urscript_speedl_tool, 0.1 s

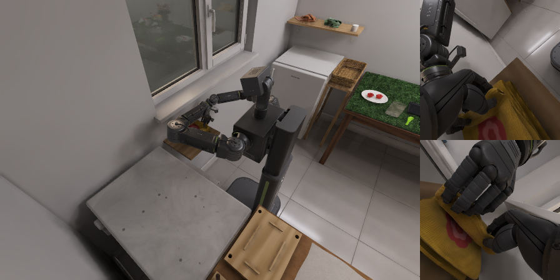R -140 965 1134, -57 79 -22, -50 -55 -67, 4, tips 12 33 103, 18 49 105, 3 49 105, -11 45 103, -23 45 92. L -64 968 1072, -34 93 -10, -46 -26 -85, 5, tips 13 -33 102, 18 -50 105, 3 -51 104, -11 -48 103, -23 -48 92. Base. Camera 1843, -2 72 69, 100 3 0

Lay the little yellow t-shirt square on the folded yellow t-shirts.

speedl(in_tool([-0.004, -0.037, -0.001, -0.04, 0.08, 0.07]), a=5) # right
rq_move(255) # right
set_thumb([0.000, 0.000, 0.000]) # right
set_index([0.000, 0.000, 0.000]) # right
set_middle([0.000, 0.000, 0.000]) # right
set_ring([0.000, 0.000, 0.000]) # right
set_little([0.000, 0.000, 0.000]) # right
speedl(in_tool([0.003, -0.036, 0.007, -0.08, 0.09, 0.05]), a=5) # left
rq_move(255) # left
set_thumb([0.000, 0.000, 0.000]) # left
set_index([0.000, 0.000, 0.000]) # left
set_middle([0.000, 0.000, 0.000]) # left
set_ring([0.000, 0.000, 0.000]) # left
set_little([0.000, 0.000, 0.000]) # left
set_base([0.000, 0.000, 0.00])
